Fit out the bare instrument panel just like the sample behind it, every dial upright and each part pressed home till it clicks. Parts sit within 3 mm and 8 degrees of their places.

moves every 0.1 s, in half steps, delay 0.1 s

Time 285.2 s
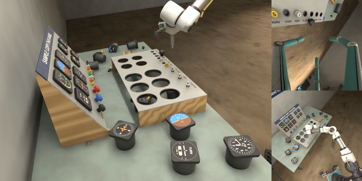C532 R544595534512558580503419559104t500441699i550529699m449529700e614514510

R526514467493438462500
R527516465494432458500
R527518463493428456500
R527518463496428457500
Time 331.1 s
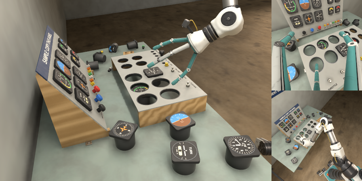C532 R518594445419557515544541580175t500404700i584548700m417548700e592482492

Re501462439
Re503464439
R502496499e504466436
Re504468434
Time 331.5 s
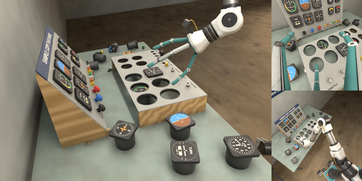C532 R518594445419557515544541580175t500404700i584548700m417548700e593475482

Re505470432
Re506472429
Re508476429
Re506482436
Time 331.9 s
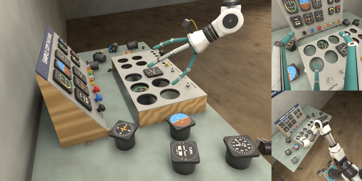C532 R518594445419557515544541580175t500404700i584548700m417548700e595470471

hold
R504498501
hold
R502498501
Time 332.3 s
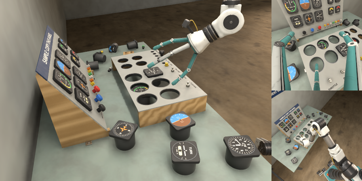C532 R518594445419557515544541580175t500404700i584548700m417548700e596468466

hold
hold
hold
B503497500
B512490500
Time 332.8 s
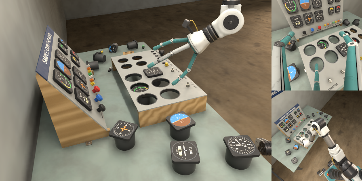C532 R518594445419557515544541580175t500404700i584548700m417548700e595468466

B524479500
B534470500
B540463500
B543461500
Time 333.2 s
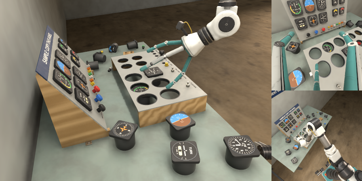C532 R506594432419557515544541580175t500404700i584548700m417548700e583469454

B543462500
B538467500
B530475500
B519485500
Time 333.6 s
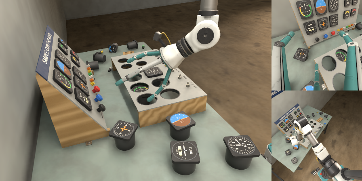C532 R488596417420558515544541580175t500404700i584548700m417548700e567468438

B508495500
hold
hold
hold
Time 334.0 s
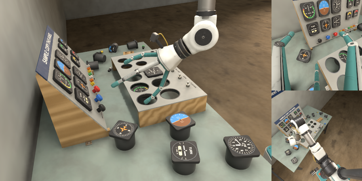C532 R490593415419557515544541580175t500404700i584548700m417548700e567467436

hold
hold
hold
hold
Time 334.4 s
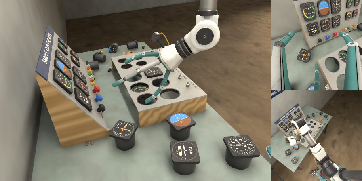C532 R488594415419557515544541580175t500404700i584548700m417548700e566468437

hold
hold
R503496503498502501500
R505498509486514502500
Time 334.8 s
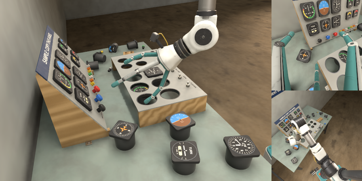C532 R488594415419557515544541580175t500404700i584548700m417548700e566468437

R505500515472528504500
R507502523459542508500
R506504527450550508500
R507504531445556510500
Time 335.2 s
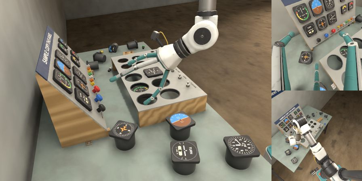C532 R489595419421558519556556561175t500404700i584548700m417548700e565470441

R507502531443558511500
R507502531445556512500
R507502529450554513500
R507502525457546510500
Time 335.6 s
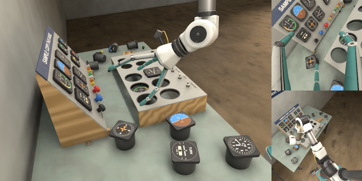C532 R490596424424560525565573520175t500404700i584548700m417548700e565472448

R506502521464542511500
R506502521464542511500
R505502524460546514500
R506502527455552515500e494528535
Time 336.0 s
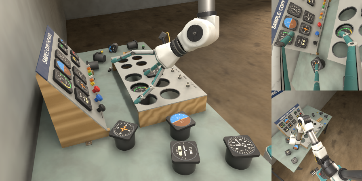C532 R491597428428562530562578488175t500404700i584548700m417548700e564474453

R507502529453554518500
R506502527457552517500
R505502524463546515500
R504502522467544516500
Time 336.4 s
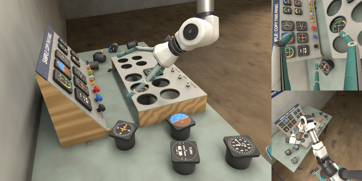C532 R491598432431564535546575453175t500404700i584548700m417548700e564477458

R506502521465544516500
R507502525462550520500
R506502527459556523500
R507504529455560526500
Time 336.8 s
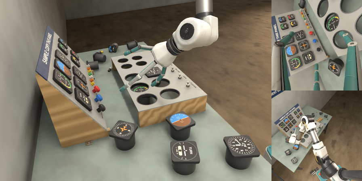C532 R492598437435565540522566428175t500404700i584548700m417548700e564480462

R507504529457560525500
R506504527461554524500
R505504526466548520500
R506508519472542519500e492526515
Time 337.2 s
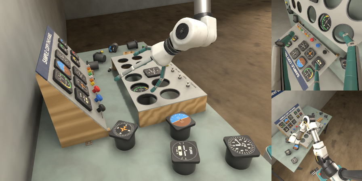C532 R493600441440566545489548413175t500404700i584548700m417548700e564482465

R505516515475536516500
R503532512484524511500
R502544508
R496556507499504504500
